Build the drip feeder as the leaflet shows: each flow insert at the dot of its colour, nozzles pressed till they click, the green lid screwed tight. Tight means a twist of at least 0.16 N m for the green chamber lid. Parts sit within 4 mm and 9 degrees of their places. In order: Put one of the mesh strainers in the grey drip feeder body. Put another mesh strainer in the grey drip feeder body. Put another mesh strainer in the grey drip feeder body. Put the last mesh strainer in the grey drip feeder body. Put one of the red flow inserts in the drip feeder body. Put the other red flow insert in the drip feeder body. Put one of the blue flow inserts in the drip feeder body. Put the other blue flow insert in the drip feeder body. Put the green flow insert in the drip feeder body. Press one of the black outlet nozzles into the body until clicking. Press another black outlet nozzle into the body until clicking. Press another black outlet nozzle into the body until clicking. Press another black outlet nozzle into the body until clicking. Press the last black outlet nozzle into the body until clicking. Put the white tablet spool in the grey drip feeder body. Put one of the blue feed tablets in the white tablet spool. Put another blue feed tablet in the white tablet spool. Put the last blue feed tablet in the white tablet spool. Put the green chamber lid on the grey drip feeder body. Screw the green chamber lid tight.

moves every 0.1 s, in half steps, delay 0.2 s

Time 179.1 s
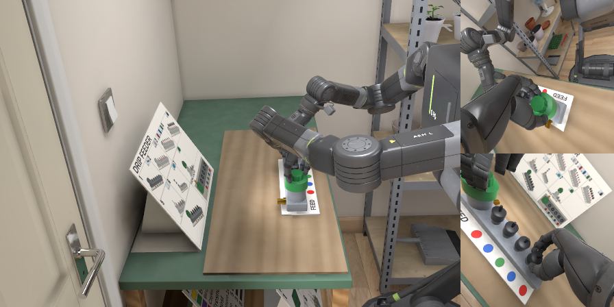C529 R535688587500600500404500471022t515526624i524563626m506565625r490543556l478542551e617667637 L533677536500600499438499422051t515486625i523419626m506421625r490459560l478459554e555624455

L504496501502406499500i500504501m500500501r500500502
L504494499502420499500m500504501r500500502e507426477
L504496499502430499500i500502500m500505500r500500502l500500502
L502496499503452501500m500504500r500501501l500500501
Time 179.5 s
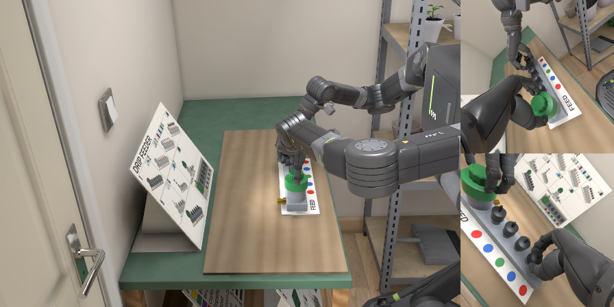C529 R535688587500600500404500471022t515527624i524563626m506565625r490543556l478542551e617667637 L533678536500600499502499400054t515486625i523419625m506415625r490459564l479461558e558615441

L503498501502476499500
L502498499m500502500
hold
hold
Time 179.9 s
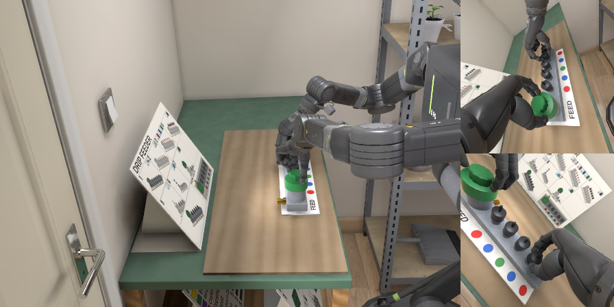C529 R535688587500600500404500471022t515527624i524563626m506565625r490543556l478542551e617667637 L533677536500600500535500406051t515486625i523421625m506420625r490460566l479461559e559607440

L501498497500498500500t500496500i501504500m500505500
Lt500495500i501505500
Li500505500m500505500
L503500497498498501500t500496500i500505500m500505500
Lt500496500i500505500m500505500
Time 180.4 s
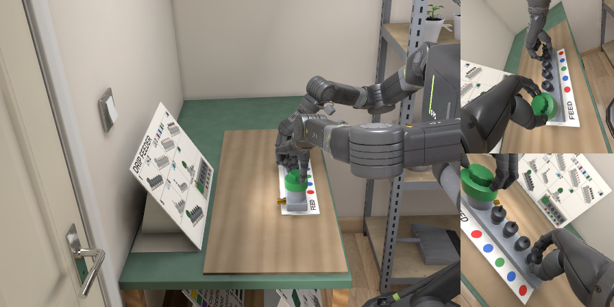C529 R535688587500600500404500471022t515527624i524563626m506565625r490543556l478542551e617667637 L533677536500600500536500407045t515483625i524424625m506423625r490460566l479461559e559607440

Lt500496500i500505500m500505500
L502500499500500500500t500495500i499500500m500505500
L501500497500504500500t500495500m500501500
L503500497500526500500t500499500i500502500m500501500
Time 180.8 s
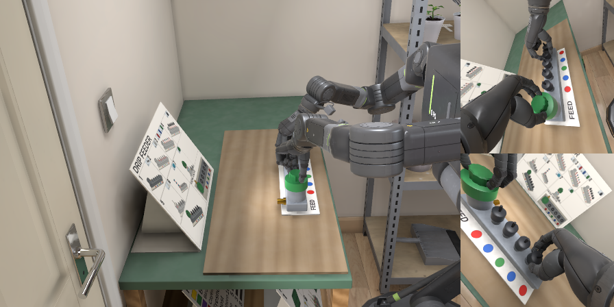C529 R535688587500600500404500471022t515527624i524563626m506565625r490543556l478542551e617667637 L533677536500600500537500407036t515479625i524429626m506427626r490460566l479461559e559606440

L501500497500550500500t501489498i500507499m500506498r500500499l500500499e499548496
L502500499500566500500t501479494i499513497m500512496r500500497l501500497e498582501
L502500499500578500500t502472491i498516496m499515495e499606515
L503500497500592500500r500500497l501499497
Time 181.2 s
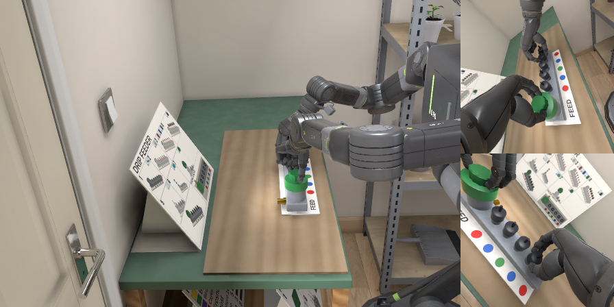C529 R535688587500600500404500471022t515527624i524563626m506565625r490543556l478542551e617667637 L533677536500600499522500403033t515477625i524429626m506428626r490460566l479461559e558610440

L501500497501602497500t502472490i498516496m500515495r500500497l501499498
L502500499500608500500l500500498
L504498499500584500500r500500497l500500498
L504498499500546500500
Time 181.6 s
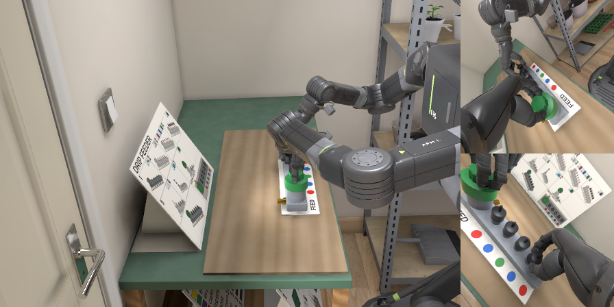C529 R535688587500600500404500471022t515527624i524563626m506565625r490543556l478542551e617667637 L533677536500600500466500406030t516475624i523430625m506430625r490460562l479460556e557626447

L503498497500514500500i499514496m499513495r500499497l500499498
hold
hold
L504500499t502471491i498514496r500499498l500499498
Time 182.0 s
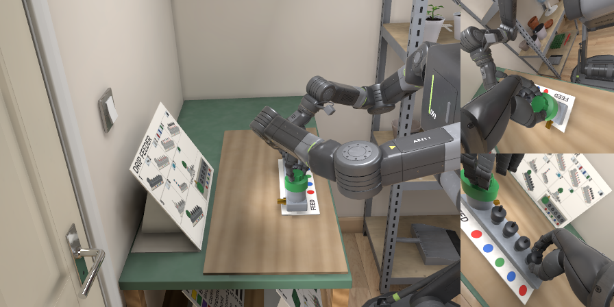C529 R535688587500600500404500471022t515526624i524563626m506565625r490543556l478542551e617667637 L533677536501600500433501426030t515476624i524431625m506431625r490460559l479460553e556627457

L504502499500506500500
L504502499498542501500
L502502499498574501500r500498499e495488583
L502502499500566500500
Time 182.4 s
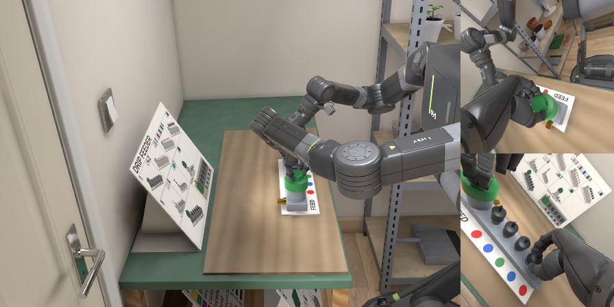C529 R535688587500600500404500471022t515527624i524563626m506565625r490543556l478542551e617667637 L533677536501600500431501428030t515476624i524431625m505430625r490459556l478459551e556627457

hold
L503502497500508500500
hold
Lt499471490m501512496
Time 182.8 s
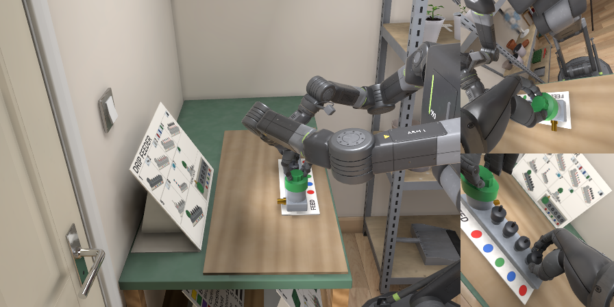C529 R535688587500600500404500471022t515527624i524563626m506565625r490543556l478542551e617667637 L533677536501600500411501455030t517476624i524431625m505431625r490457556l478459551e555626468

Lt499485496i499507498m501506498
L503502497501498502500t500500501i500501500m499500500
Lt500501500i500499500m499499500
Lt500501500i500498500m500498500
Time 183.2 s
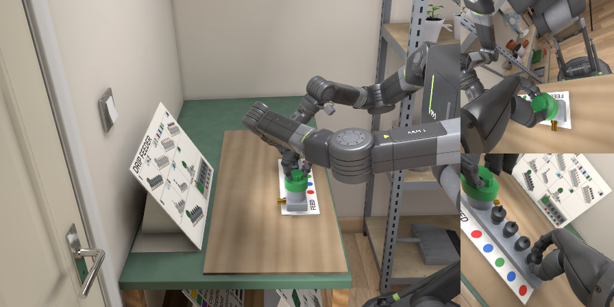C529 R535688587500600500404500471022t515527624i524563626m506565625r490543556l478542551e617667637 L533677536501600500410501456031t517477624i524431625m506431625r490457556l478459551e555626469

L501502497498478501500t500501500i500497500m500498500
L502502499498442501500t501502500i500497500m500497500
L501502497498410501500t500508500i500492500m500492500r500501504l500501503e506508408
L501502496500394500500t500508499i500491500m501492500
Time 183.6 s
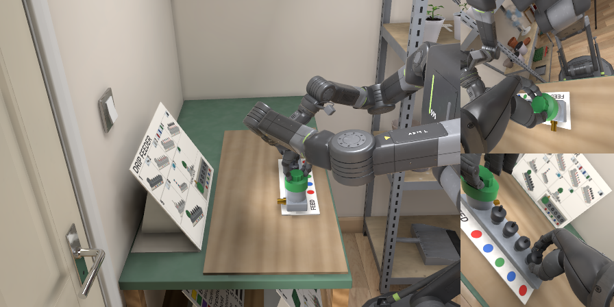C529 R535688587500600500404500471022t515527624i524563626m506565625r490543556l478542551e617667637 L533677536500600500414500448036t516480625i524429625m505429625r490457556l478459551e555626467

L499502496500390500500t499508499i500491500r500502507l501502506e516490398
L500502500503392501500t499501500i500494500m501496501l500501504
L500500500503412501500i500499500r499499503l500500502
L502500499503448501500i500501500r500500502l500500502
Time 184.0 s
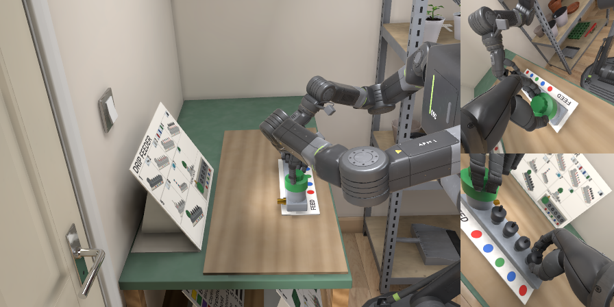C529 R535688587500600500404500471022t515527624i524563626m506565625r490543556l478542551e617667637 L533678536500600499465499406053t516488624i524420625m506422624r490459562l478460556e557627449

Lt500498500i500502500m500498501r500500502
Lr500501503
Lr500501501l501500501
L499500498t500498500i500502500m499501500r500501501l501500501
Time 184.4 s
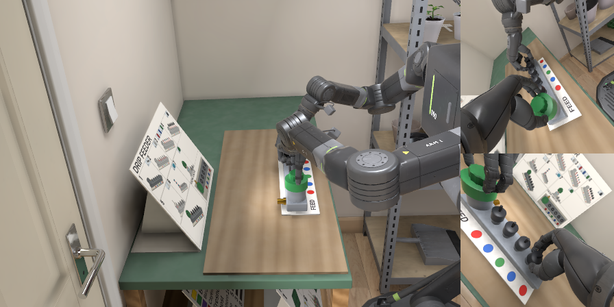C529 R535688587500600500404500471022t515527624i524563626m506565625r490543556l478542551e617667637 L533678536500600500495500400051t515486624i524420625m507421625r490459565l478461558e559623441

L499498498500498500500t500495500i500505500m499505500
L499498498500496500500l500500501
Lt499496500i500505500m500505500
Lt499496500i500505500m500505500
Li500505500
Lt500496500i500505500m500505500
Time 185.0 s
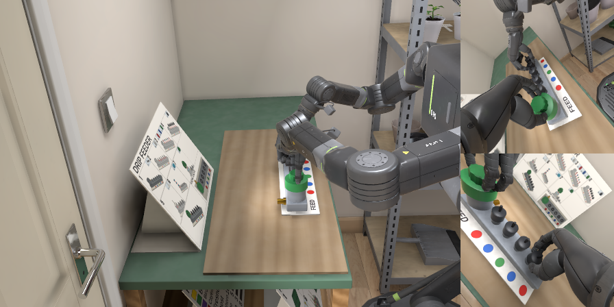C529 R535688587500600500404500471022t515527624i524563626m506565625r490543556l478542551e617667637 L533677536500600500497500400041t515481624i524425625m506425625r490460566l479461559e559623441

Lt500495500i500505500m500502500
Rt502527491 L502498499500504500500i500501500m500499500
L501498497498534501500t500494500m500499500e497526522
L501500497500572500500t500495499i499504499m500504499
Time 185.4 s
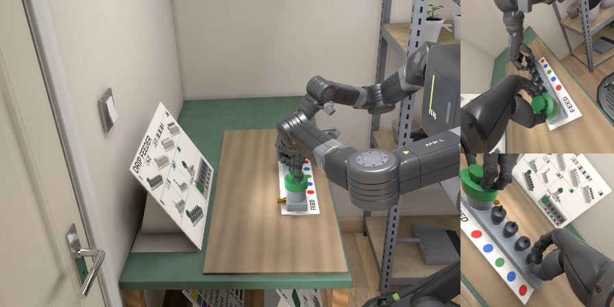C529 R535688587500600500404500471022t515527624i524563626m506565625r490543556l478542551e617667637 L533677536500600500497500400035t515479625i524430626m506429625r490460566l479461560e559623441

L502500499500598500500t501485496i499511497m500509497r500499498l500500498
L502500499502602499500t501476493i498516496m500514496r500500497
L502498499502572499500t499473491i498516496m500514496r500500497l501500497
Lt496473491i498516496r500500497
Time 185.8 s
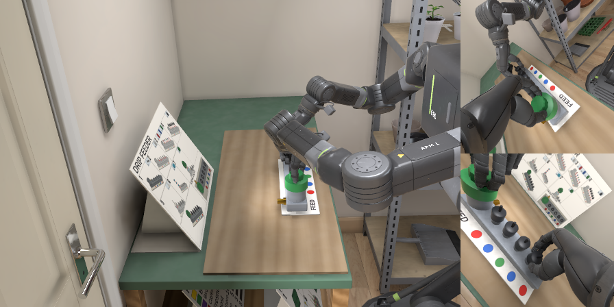C529 R535688587500600500404500471022t515526624i524563626m506565625r490543556l478542551e617667637 L533677536500600499460500408032t518476624i524431625m506429625r490460566l479461559e557628448

Lt493473491m500511496r500500497l501499498
Lr500500497l501499498
Lt492473491r500500497l500500498
Lt492473491r500500497l500500498
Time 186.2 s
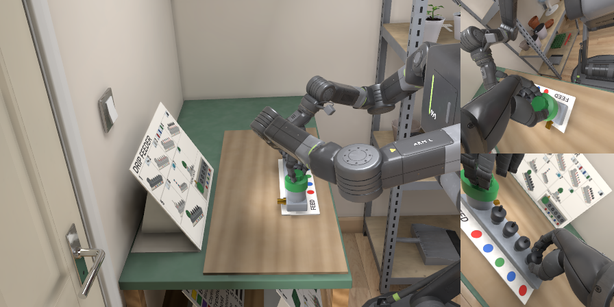C529 R535688587500600500404500471022t515526624i524563626m506565625r490543556l478542551e617667637 L533677536501600500434501425029t522476624i523432625m506432625r490460562l479460556e556629456

L501500497
L502502499500514500500t491473491r500499498l500499498
L502502499500536500500
L502502499501556502500e492486561
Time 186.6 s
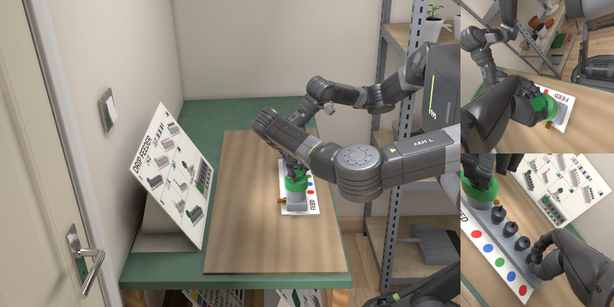C529 R535688587500600500404500471022t515526624i524563626m506565625r490543556l478542551e617667637 L533677536501600500434500425029t521476624i524432625m506431625r490460559l479460553e556629456

L502502499501566502500t490473491i499514496r499499499l500499499
L502502499500558500500
L501502502500536500500t487473490l500499499
Lm501512495r500499499
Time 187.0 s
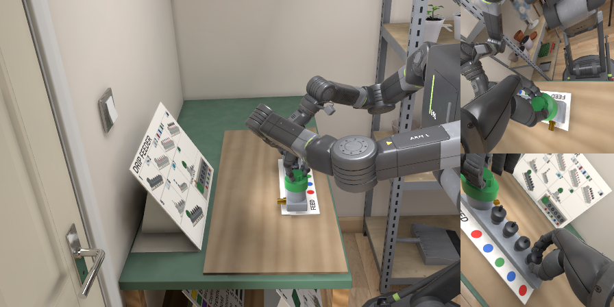C529 R535688587500600500404500471022t515527624i524563626m506565625r490543556l478542551e617667637 L533677536500600500415500447028t521475624i524433625m506431625r490459557l478459552e555627465

hold
Lt485475490r500498499
Rt501522493i498487496m500490496 Lt490480493i499509497m500511496r500499500
R502496499500498500500t500509498i499495499m500496499 L499500504501500502500t495492498i499503499m499505499
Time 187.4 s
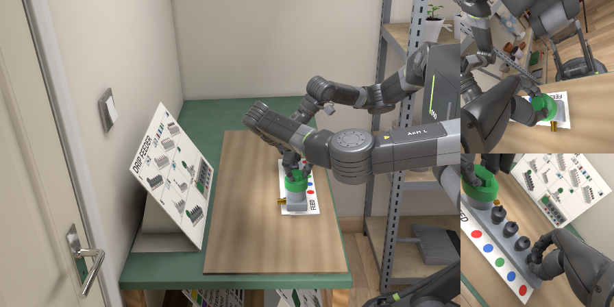C529 R535688587500600500404500471022t515527624i524563626m506565625r490543556l478542551e617667637 L533677535501600500408500460027t522474624i524434625m506430625r490458556l478458551e555627470

R502496499500496500500t500499500i500501500m500501500 Lt500501500i500499500m499500500r500501500
Rt500499500i500501500m500501500 L499500504t500501500i500498500m500499500r500501500
Rt500498500i500501500m500501500 L501500504500500500500t499502500i500498500m500499500
R501496497t500498500i500501500m500502500 L501498502t498502500i500498500m500498500
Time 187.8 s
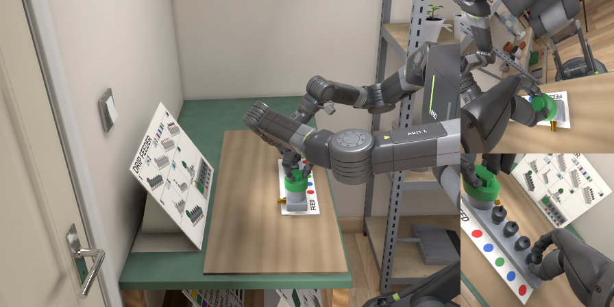C529 R535688587500600500405500470026t515525624i524565626m506567626r490543556l478542551e617667637 L533678536500600500408500460030t523475624i525433625m506429625r490458556l478458551e555627470

R501492497t500495499i500505499m500505499r500500501l500500501 L501494502t497505500i500494500m500495500r500500501l500500501
R501480497t500491500i499513499m500510500r500498503l500498504 L502480499t494512500i499487500m500489500r500500503l501502503
R501464497500502500500t500488500i500516499m500514500r500499503l501497504 L503462497502502499500t492517500i499485500m500488500r500501504l501503504
R501440497t500489501i500513500m500512500r500498506l500499504 L502440487t494510500i499490500m500492500r500502507l500501504
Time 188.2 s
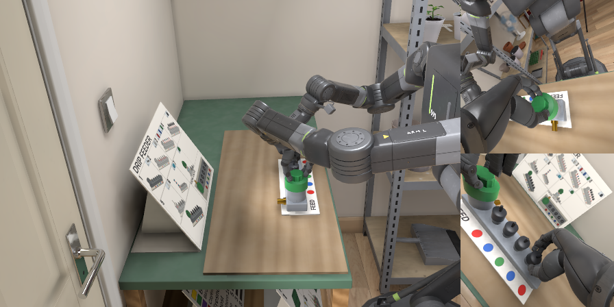C529 R535687587500600500405500469033t515521624i524569626m506570625r490543557l478542551e617667638 L533677537500600499408500460038t522479624i525428625m506425625r490458557l478458552e555627470

R503422497500502500500t500493500r500500504l500500502 L500424475501502502500r500501505l500501502
R501412497t500497500r500500504l500500502 L499422456t499499500r500500504l500500502
R501416497r500500502l501500502 L499434444r500500502e496462455
R502430499r500500502 L499454444r500500502l500500502
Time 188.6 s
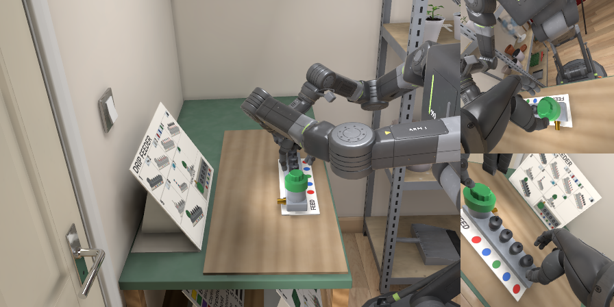C529 R535676587500600500404500470059t515510624i524584625m507584625r490541563l478540556e613664638 L533666534500600500408500461061t515492624i524416625m506416625r490460564l478460556e554622468

R502450499r500500502l501500502 L500470456
R502472499l500500502 L503486476l500500502
Rr500499501
L501498497l501500501
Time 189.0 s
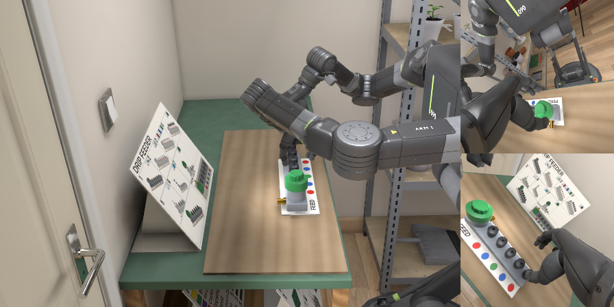C529 R535664587500600500404500470060t515509624i524584626m507584625r490541565l479539558e606659639 L532658524500600500408500461061t515491624i524415625m506415625r490460566l478461558e554617459

hold
hold
hold
hold
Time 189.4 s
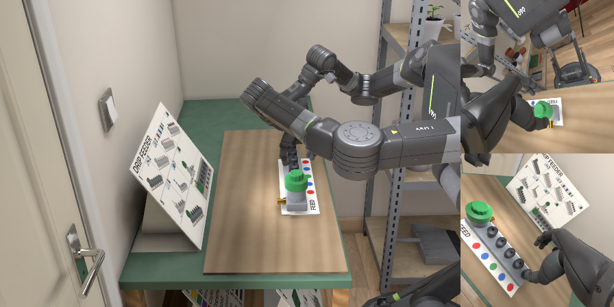C529 R535663587500600500404500470060t515509624i524584626m507584625r490540566l478540559e605659639 L532657524500600500408500461061t515491624i524415625m506415625r490460566l479460559e554617458

hold
hold
hold
hold
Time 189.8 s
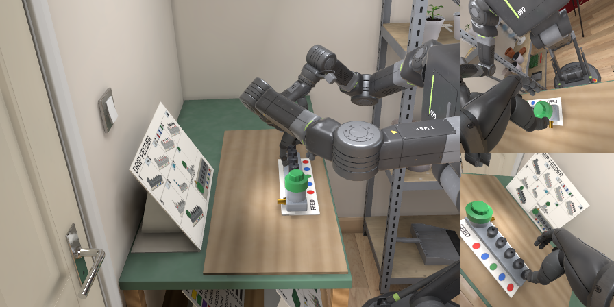C529 R535663587500600500404500470060t515509624i524584626m507584625r490540566l478540559e605659639 L532657524500600500408500461061t515491624i524415625m506415625r490460566l479460559e554617458

hold
hold
hold
hold
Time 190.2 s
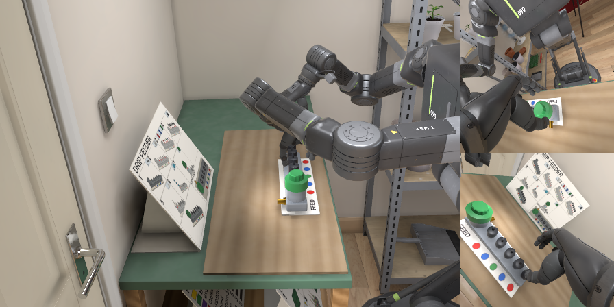C529 R535663587500600500404500470060t515509624i524584626m507584625r490540566l478540559e605659639 L532657524500600500408500461061t515491624i524415625m506415625r490460566l479460559e554617458

done
